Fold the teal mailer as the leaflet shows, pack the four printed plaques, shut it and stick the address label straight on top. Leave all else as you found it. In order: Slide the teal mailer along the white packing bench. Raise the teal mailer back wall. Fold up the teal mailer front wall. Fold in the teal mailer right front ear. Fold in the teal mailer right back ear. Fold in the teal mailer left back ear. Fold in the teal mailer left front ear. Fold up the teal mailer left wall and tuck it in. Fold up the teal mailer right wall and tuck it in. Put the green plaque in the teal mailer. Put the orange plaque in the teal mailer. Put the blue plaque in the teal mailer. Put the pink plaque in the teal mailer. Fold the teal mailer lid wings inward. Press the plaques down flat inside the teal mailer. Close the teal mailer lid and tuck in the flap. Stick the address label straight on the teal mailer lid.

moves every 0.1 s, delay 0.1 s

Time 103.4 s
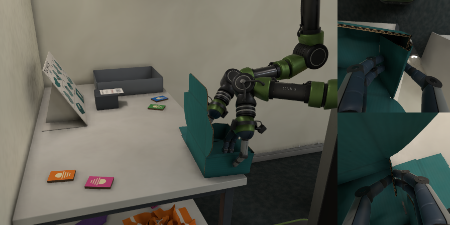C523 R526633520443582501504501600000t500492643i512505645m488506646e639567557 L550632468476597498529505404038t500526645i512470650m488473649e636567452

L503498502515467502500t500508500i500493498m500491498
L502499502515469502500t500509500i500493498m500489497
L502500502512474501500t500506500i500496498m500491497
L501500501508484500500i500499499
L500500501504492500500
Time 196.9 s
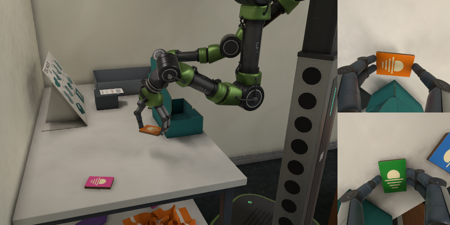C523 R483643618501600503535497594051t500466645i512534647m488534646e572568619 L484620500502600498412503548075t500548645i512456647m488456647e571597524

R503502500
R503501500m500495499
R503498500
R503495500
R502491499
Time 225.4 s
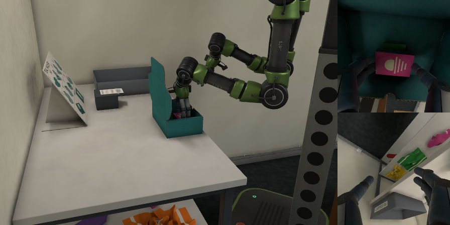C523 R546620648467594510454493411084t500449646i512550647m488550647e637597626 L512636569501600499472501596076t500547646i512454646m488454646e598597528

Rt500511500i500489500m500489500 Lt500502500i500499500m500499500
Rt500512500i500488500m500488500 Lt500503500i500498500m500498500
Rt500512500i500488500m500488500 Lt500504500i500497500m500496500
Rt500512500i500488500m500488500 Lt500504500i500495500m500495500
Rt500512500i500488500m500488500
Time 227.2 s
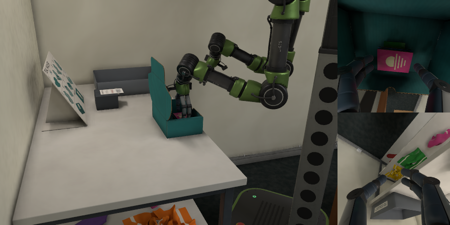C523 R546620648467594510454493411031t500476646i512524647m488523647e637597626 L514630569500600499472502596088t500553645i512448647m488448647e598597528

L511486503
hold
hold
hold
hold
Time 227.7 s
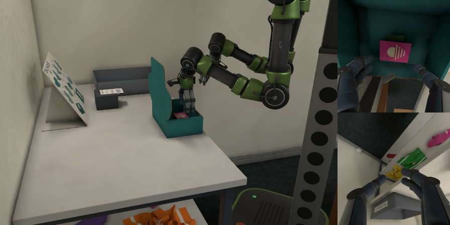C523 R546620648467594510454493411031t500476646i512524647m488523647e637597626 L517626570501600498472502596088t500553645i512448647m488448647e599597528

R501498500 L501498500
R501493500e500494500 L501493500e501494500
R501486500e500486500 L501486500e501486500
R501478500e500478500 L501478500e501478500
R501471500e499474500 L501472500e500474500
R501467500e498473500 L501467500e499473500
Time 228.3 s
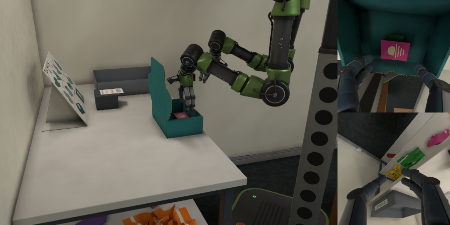C523 R546615649467594510454493411031t500476646i512524647m488523647e637591626 L517621570501600498472502596088t500553645i512448647m488448647e599591528

R501467500e498473500 L501467500e498473500
R501470500e499473500 L501470500e499474500
R501472500e500474500 L501472500e500474500
R501473499e500474500 L501473500e500474500
R501474499e500474500 L501474499e501474500
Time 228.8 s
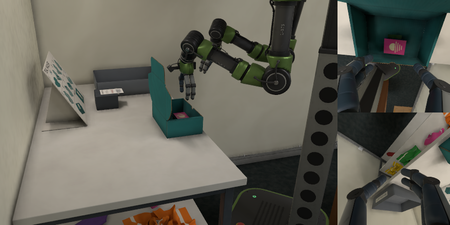C523 R546601649467594510454493411031t500476646i512524647m488523647e637579626 L517608570501600498472502596088t500553645i512448647m488448646e599579528

R501475499e500474500 L501474499e501474500
R501475500e500474500 L501474500e501474500
R501474500e500474500 L501473500e500474500
R501473500e500474500 L501473500e500474500
R501474500e501474500 L501475500e501474500
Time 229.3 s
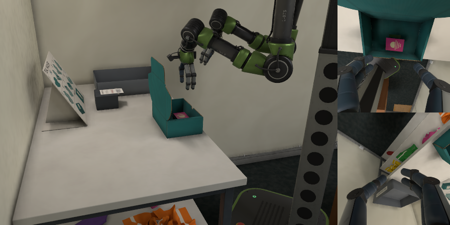C523 R546590648467594510454493411031t500476646i512524647m488523647e637568626 L517597570501600498472502596088t500553645i512448647m488448647e599568528

R501479500e502474500 L501480500e503474499
R501487500e502481500 L501487500e503480499
hold
hold
hold
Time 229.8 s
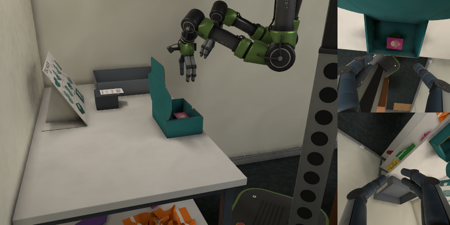C523 R546584648467594510454493411031t500476646i512524647m488523647e638560626 L517590570501600499471502596088t500553645i512448647m488448647e599561528

hold
B500499503
B501496510
B502492521
B502488533
B503485544
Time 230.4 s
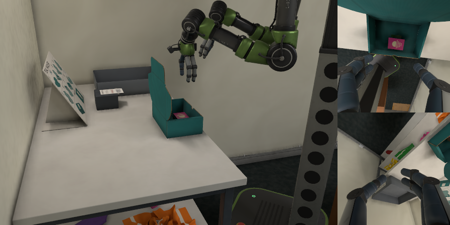C523 R543584646467594508458493409031t500476646i512524647m488523647e635560629 L517590566501600499467501594088t500553645i512448647m488448647e603561528

B505482553
B506479561
B506476567
B506474572
B506473576
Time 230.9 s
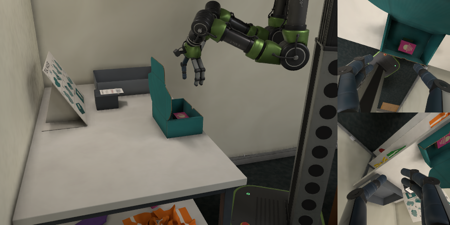C523 R530584635466594501479493402031t500476646i512524647m488523647e623560639 L523590551501600499447502585088t500553645i512448647m488448647e615561533

B507473578
L502499500 B507473578
B507474576
B507475572
R501499500 B506476567
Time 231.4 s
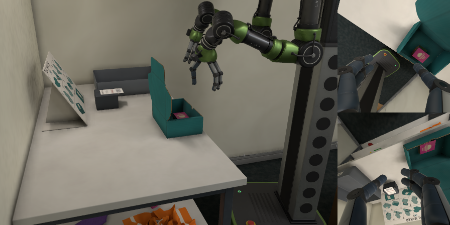C523 R519584616467594491508493401031t500476646i512524647m488523647e606560646 L536590534501600499425502566088t500553645i512448647m488448647e629561543

B505479560
B504482552
B504485542
B503489532
B501493521
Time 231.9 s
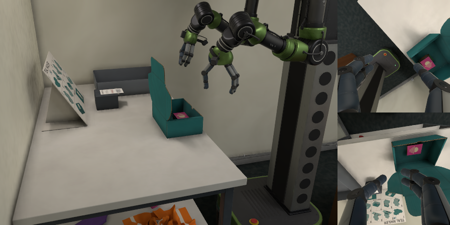C523 R514584602469594484528493404031t500476646i512524647m488523647e594560648 L547590524501600499413502550088t500553645i512448647m488448647e636561551

B500496510
R502499499500500501500
R502499500
hold
hold
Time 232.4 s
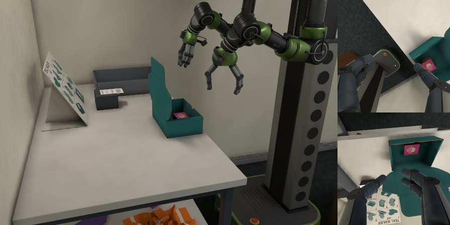C523 R513584599469594483531493405031t500476646i512524647m488523647e594561649 L549590523502600499412502547088t500553645i512448647m488448647e637561552

R498511500 L493499500506498502500t500498500i500502500m500503500
R495523499 L484497500512496505500t500489500i500511500m500511500
R493536498 L475496500519493507500t500488500i500512500m500512500
R491544497 L470495499523490509500t500488500i500512500m500512500
R490549497 L467495499526488509500t500488500i500512500m500512500
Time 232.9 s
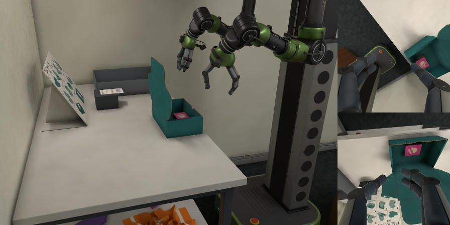C523 R511592599469594484531493405031t500476646i512524647m488523647e594561649 L542589523496599514410490542068t500543646i512458647m488458646e631561549

R489551497 L467495499527488509500t500488500i500512500m500512500
R489551497 L467495499527487509500t500488500i500512500m500512500
R490551497 L468496500527486508500t500499500i500501500m500501500
R493548498 L468496500527485507500t500495499i500504499m500504499
R495544499 L469496500527485506500t500496500i500504500m500504500
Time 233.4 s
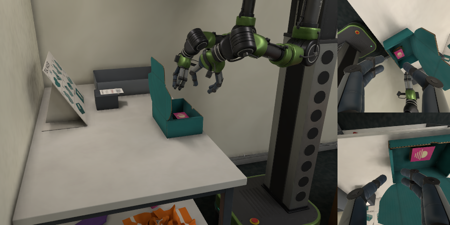C523 R506615597469594484530493405031t500476646i512524647m488523647e592560648 L527588524478584550407467515042t500530646i512471647m488471647e624561544

R498540499 L470496500526485506500t500495500
R499535500 L471497500526485505500i500504500m500504500
R501527501 L471497501526484505500t500497500m500502500
R501519501 L471498501526483504500t500499500m500502500
R501510501 L472498502526483504500
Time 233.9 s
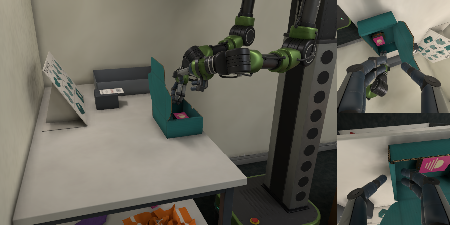C523 R505631597469594484531493405031t500476646i512524647m488523647e591560646 L513586524459557571410462479030t500524645i512476646m488476646e620560541

L473498501526484503500
L476498502523486502500
L481498502519488502500
L488499501512492501500
L495499501
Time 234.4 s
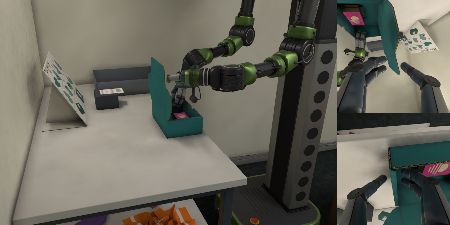C523 R505632596469594483531493405031t500476646i512524647m488523647e590560646 L502584525442530576419471449030t500524645i512476646m488477646e619560541

hold
hold
hold
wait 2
L501498501
hold
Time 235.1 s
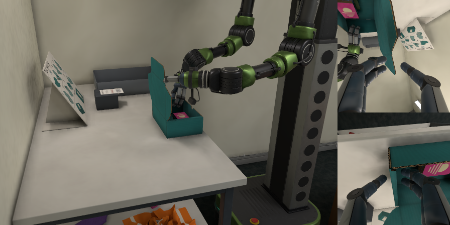C523 R505632596469594483531493405031t500476646i512524647m488523647e590560646 L501584525441527576420473447030t500524645i512476646m488477646e619560541

hold
hold
Rt500505500i500495500m500495500 L497499511500499499500
Rt500506500i500494500m500494500 L492499521501499499500
Rt500506500i500494500m500494500 L488498532502498497500
Rt500506500i500494500m500494500 L486498537503498497500
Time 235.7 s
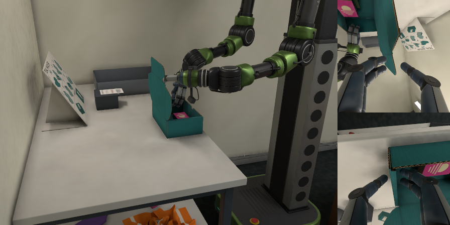C523 R505632596469594483531493405022t500480646i512519647m488519647e590560646 L499584529440528575420474446030t500524645i512476646m488477646e620560542

Rt500506500i500494500m500494500 L488498533503498497500
Rt500506500i500494500m500494500 L492499524502499498500
Rt500506499i500494499m500493499 L496499513
R501500500t500506499i500494499m500493499
R501502500t500506498i500495498m500495498 L500499502498501502500
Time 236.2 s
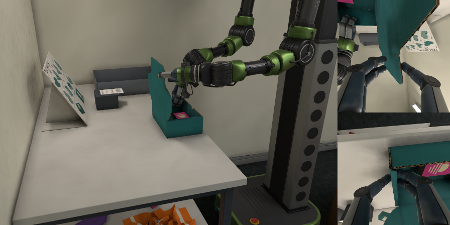C523 R505632597469594483531493405007t500488646i512512647m488512647e590560646 L495584540440527575420479444030t500524645i512476646m488477646e621560544

R501504500t500517492i500487494m500487494 L501500500495502506500
R500507499500499500500t500527484i500479490m500479489 L502501500489505513500
R500509499t500530481i500477488m500477488 L502502499484507520500
R501510499t500528482m500477488 L502503499479510525500
Rt500528483 L501503498477510529500
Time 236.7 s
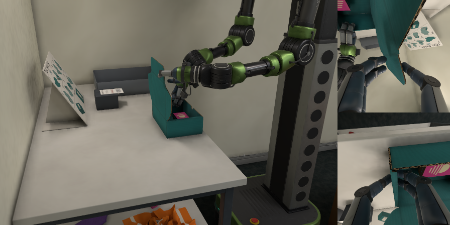C523 R505633596469593483531493405003t500490644i512510646m488510646e590560646 L496584540440528575422459453030t500524645i512476646m488477646e619560543

R501509499 L502503497476511530500
L503503497476511531500
L505502497476511531500
L507502498476511531500
L508501499475511530500
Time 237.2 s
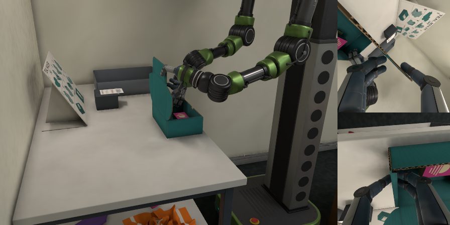C523 R505633596469593483531493405003t500490644i512509646m488509646e590560646 L497586539440527575446417487030t500524645i512476646m488477646e612558538

L509501499475511530500i500501500
L509502499474512529500
L510503498473511526500i500504500
L511506498470510519500i500505499
L513509499467508510500i500506499
